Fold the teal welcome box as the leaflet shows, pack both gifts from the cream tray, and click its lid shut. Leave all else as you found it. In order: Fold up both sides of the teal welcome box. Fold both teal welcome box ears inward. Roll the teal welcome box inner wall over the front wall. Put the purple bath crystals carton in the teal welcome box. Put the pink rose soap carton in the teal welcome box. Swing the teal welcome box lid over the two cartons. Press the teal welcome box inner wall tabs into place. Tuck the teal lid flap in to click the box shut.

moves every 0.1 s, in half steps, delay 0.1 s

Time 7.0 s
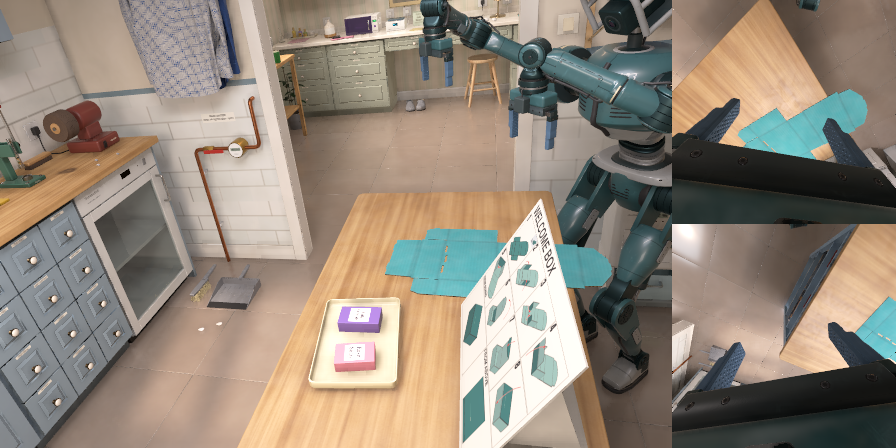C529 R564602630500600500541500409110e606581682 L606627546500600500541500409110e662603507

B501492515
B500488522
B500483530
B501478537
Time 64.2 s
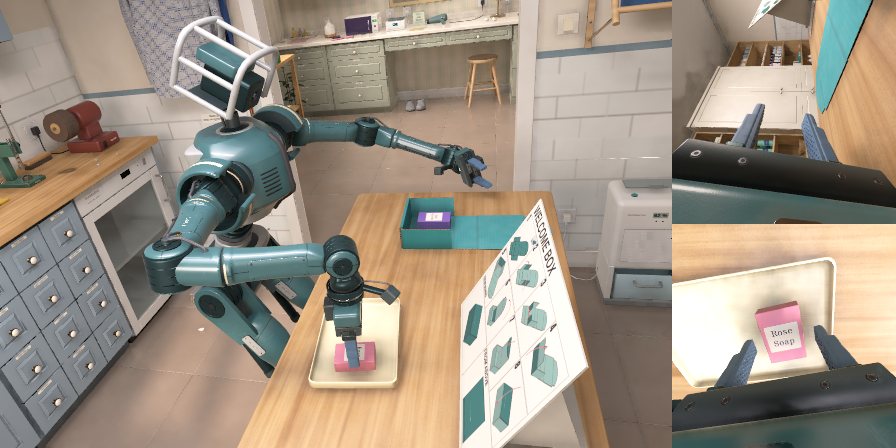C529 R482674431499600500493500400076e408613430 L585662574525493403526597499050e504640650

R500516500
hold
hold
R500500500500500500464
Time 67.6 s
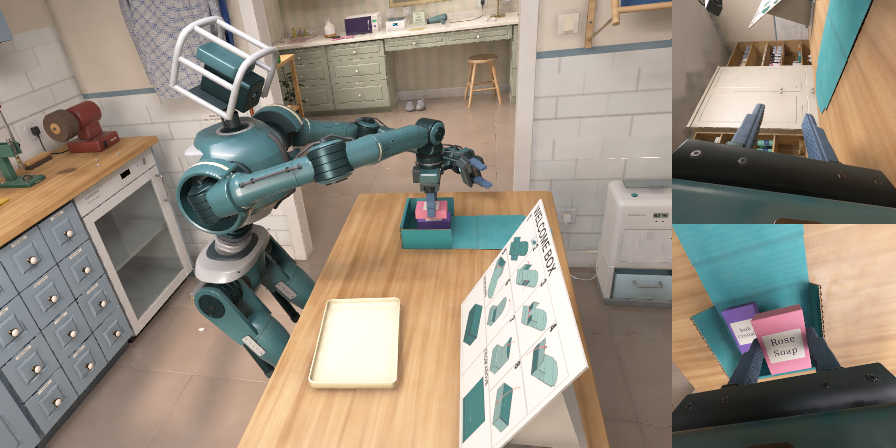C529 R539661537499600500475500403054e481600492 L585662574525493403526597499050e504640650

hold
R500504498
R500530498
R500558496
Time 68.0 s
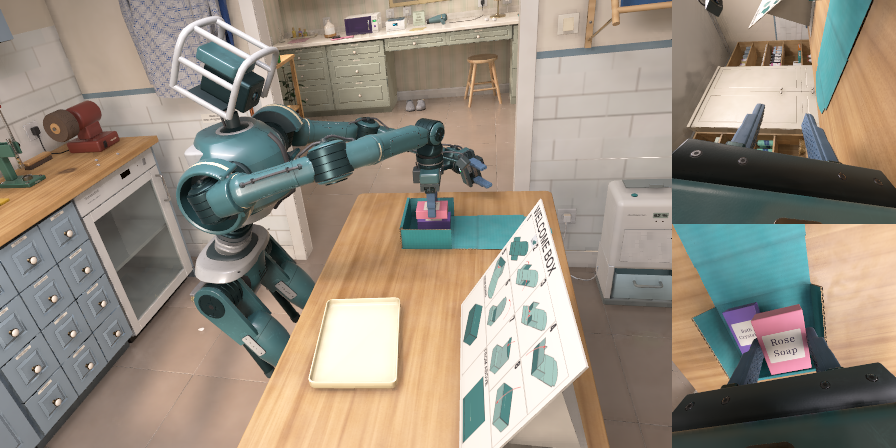C529 R540661537500600500475500403054e481600491 L585662574525493403526597499050e504640650

R500572494
R500568496
R500552498
R500534498500500500510
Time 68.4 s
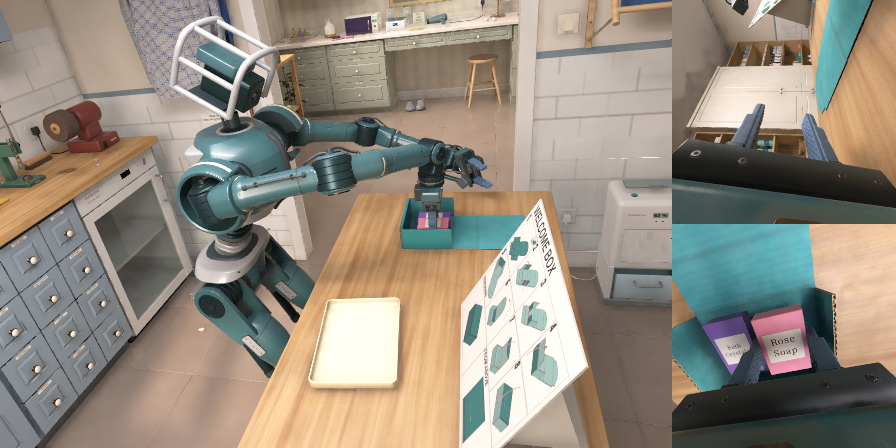C529 R540676536500600500475500403054e482607491 L585662574525493403526597499050e504640650

R500516498500500500508
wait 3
R500500500
hold
hold
R500470500
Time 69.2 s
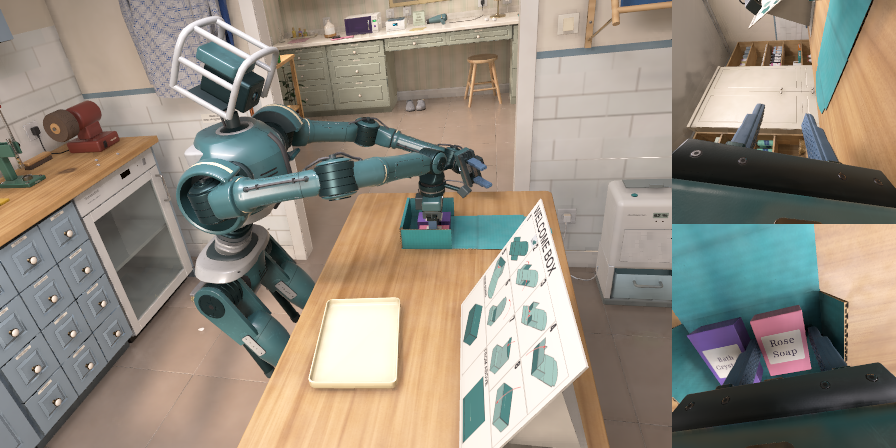C529 R540680536500600500475500403062e483609491 L585662574525493403526597499050e504640650

R498438500
R486424496498500494500e484442482
R470430490498500488462
R452456470496500486500
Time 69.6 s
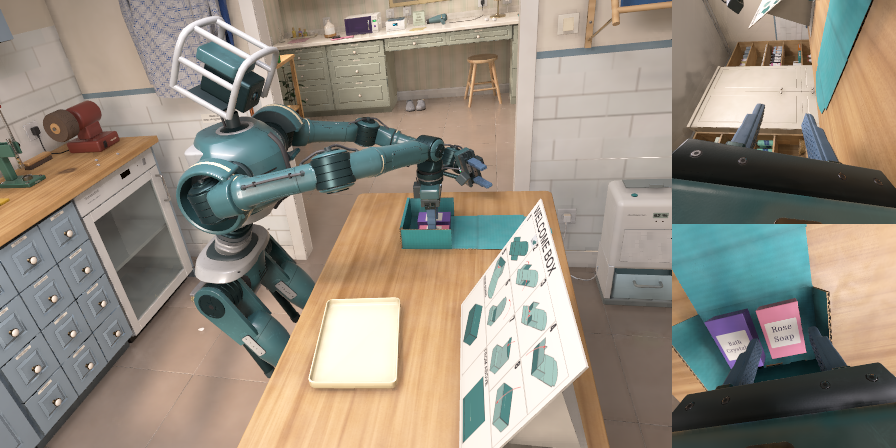C529 R539669535501600500475500403062e481602489 L585662574525493403526597499050e504640650

R438486453496500488500
R444518459498500490500
R460542476498500492500
R478550490
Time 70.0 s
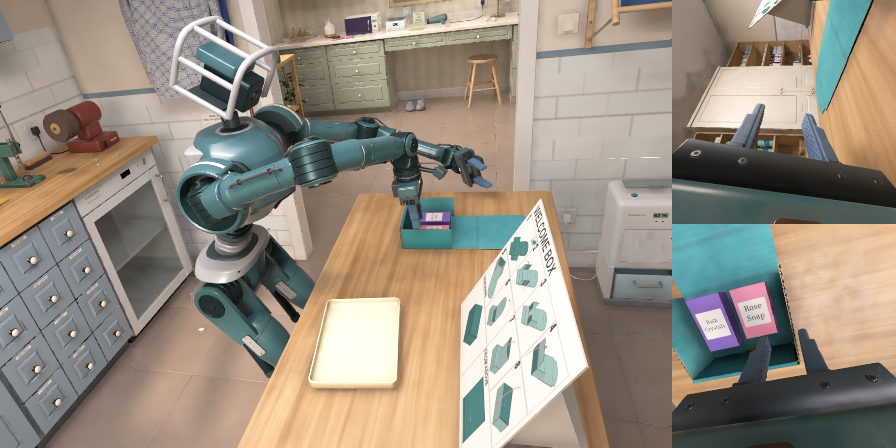C529 R527666528511599497475500403033e473593475 L585661574525493403526597499050e504640650

R494544496
R500526500500500500500
hold
R500500500
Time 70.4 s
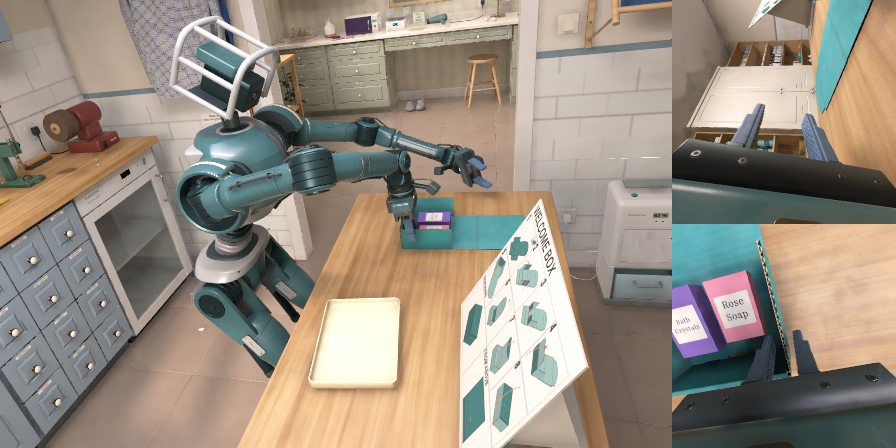C529 R524674526513599497475500403024e473596473 L585662574525493403526597499050e504640650

R500500500500500500476
hold
R500500500
hold
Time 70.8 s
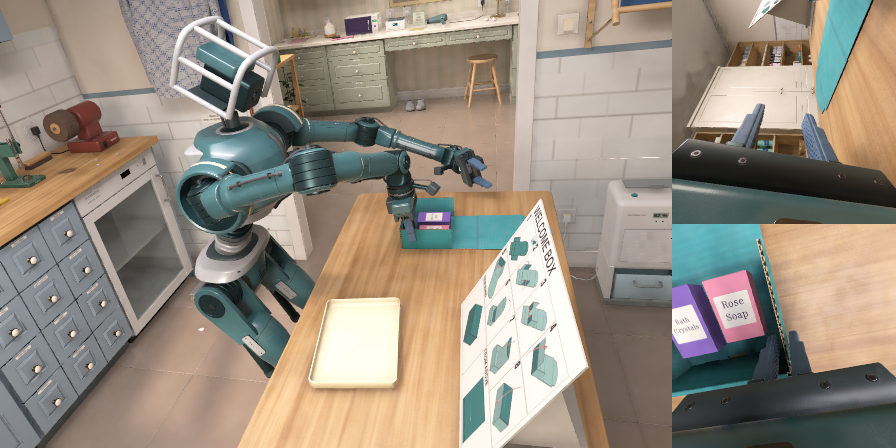C529 R524674526513599497475500403014e473596473 L585662574525493403526597499050e504640650

hold
hold
R500500500500498500500
R492498500500494498500
R480498502498490496500
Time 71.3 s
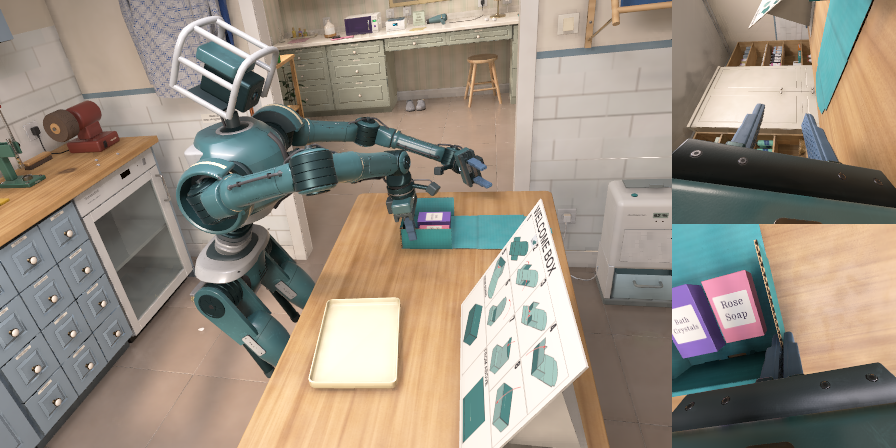C529 R524674526513599497475500403002e473596473 L585662574525493403526597499050e504640650

R470496504498486490500
R462494506496482484500
R458492506496482478500
R458492508496482474500
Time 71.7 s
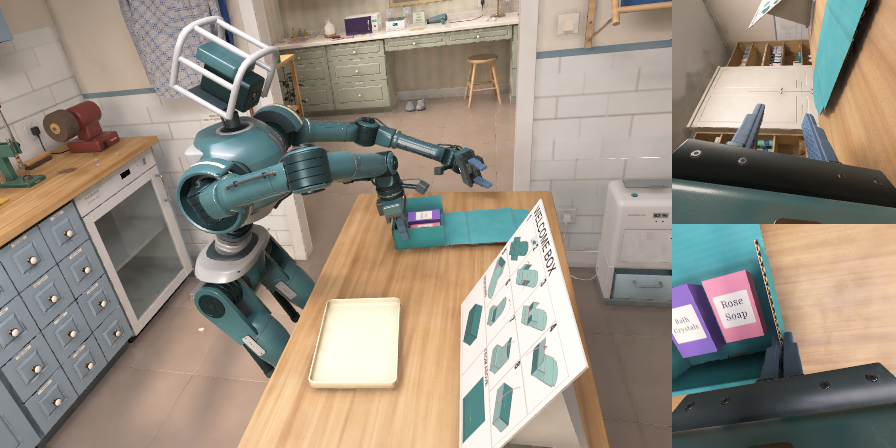C529 R519674527518598497483500402002e470593470 L585662574525493403526597499050e504640650

R466492506498486474500
R476494504498490478500e486478496
R488496502500494486500
hold
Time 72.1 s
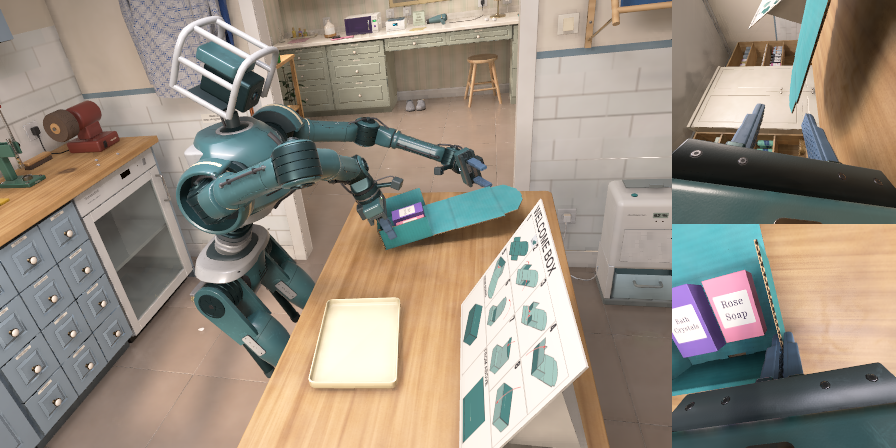C529 R511673528538592498495500400002e466588467 L585662574525493403526597499050e504640650

R500500500
hold
R500500500498500498500 L500500496500500500480
L506500480
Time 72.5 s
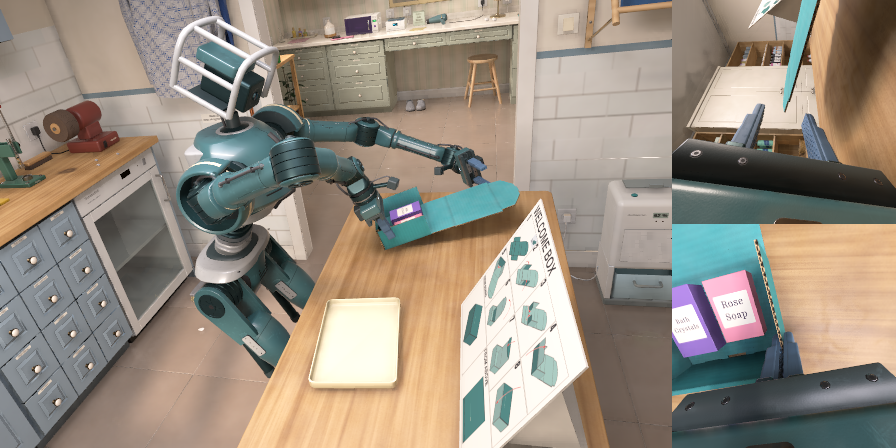C529 R510672528540592499495501400002e466587467 L585662574525493403526597499050e504640650

L512500460500500502500
L514500450
L514500452500500502500
L512498462
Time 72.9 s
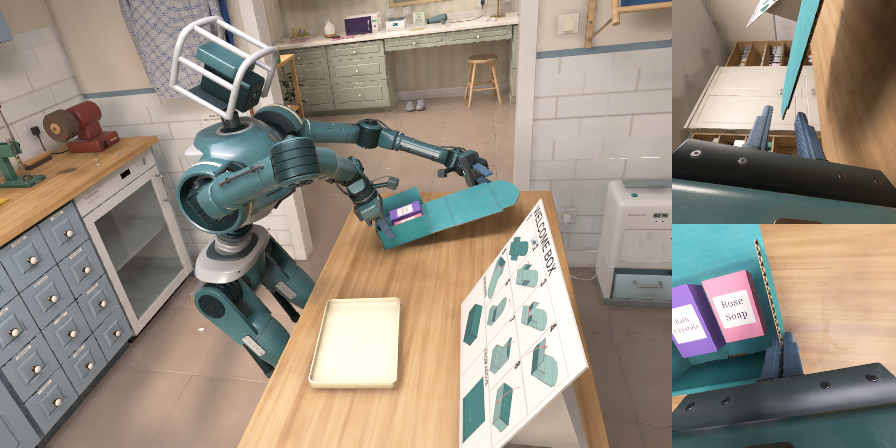C529 R510673528540592498495500400002e466587468 L587662566525493403525597499030e507641644

L508498474500500502470
L504500488
L500500496
hold
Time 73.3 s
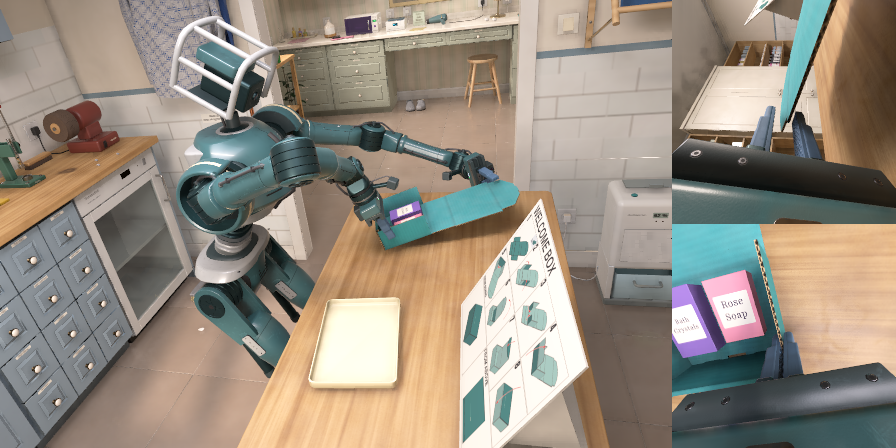C529 R510673528540592498495500400002e466587468 L589661560525493403524597499019e508641639

hold
hold
R500498500500500500500 L500498500500500496500
R504500500500500508500 L496486500500500482500
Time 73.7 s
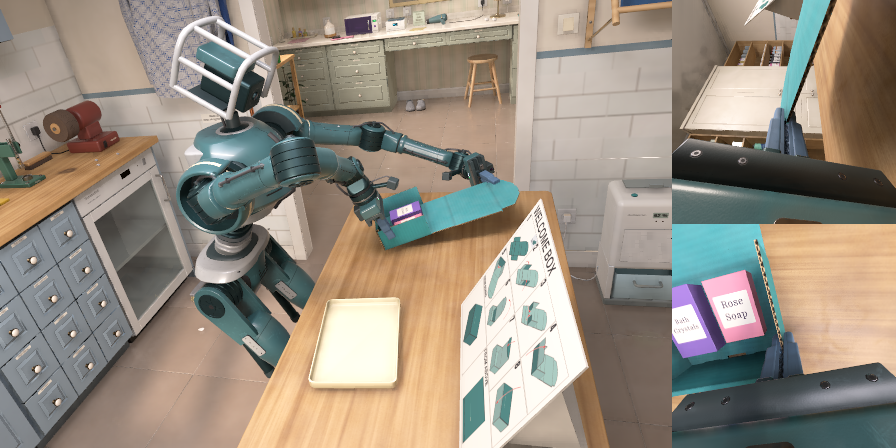C529 R510673528540592498495500400002e466587468 L589661560525493403524597499002e508641639

R506504500500500518500 L488472500500500464500
R510508498500500528500 L472460502497500446500
R512508498500500532500 L456452502497500434500e488500538
R508506500500500526500 L442442501497502432500
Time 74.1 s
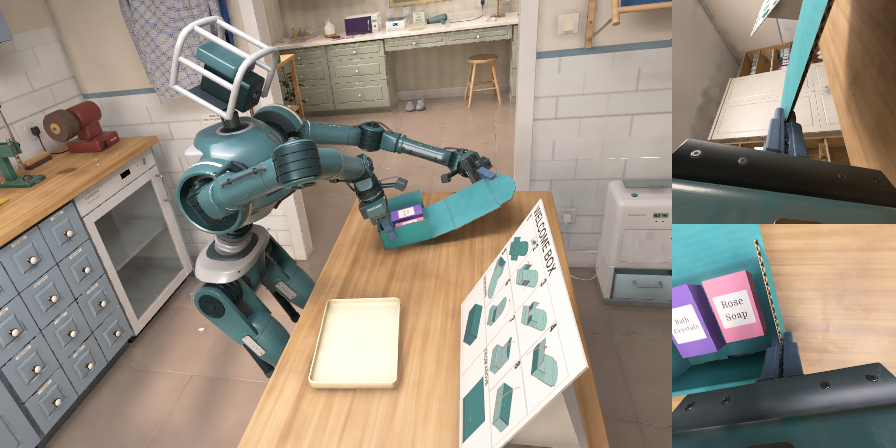C529 R511674528527596499496500400002e468589468 L586656560523486404547588498002e507642642

R504502502500502514500 L432438501497502434500
L426438503497502434500
R502498500500500500500 L422442503497502434500
L420454503497502432500
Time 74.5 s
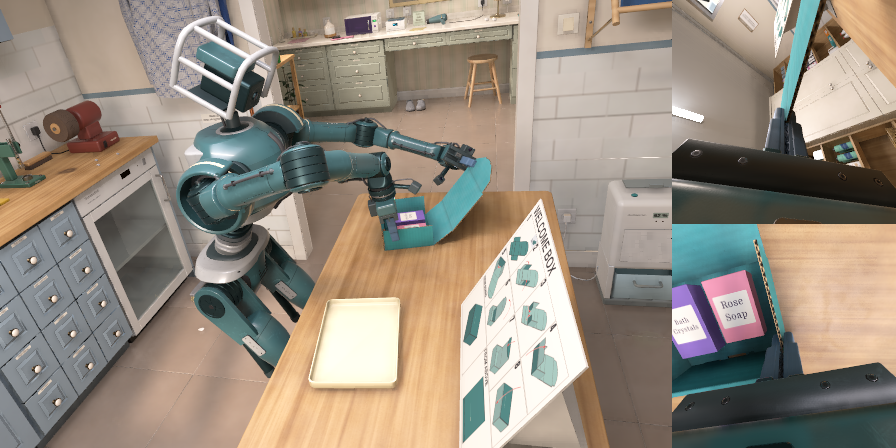C529 R512674528514599499495500400002e470592470 L572643561513474404584554496002e502642653

L418462503497502428500
L424474501497502428500
L434484501497502426500
L446494501497502426500
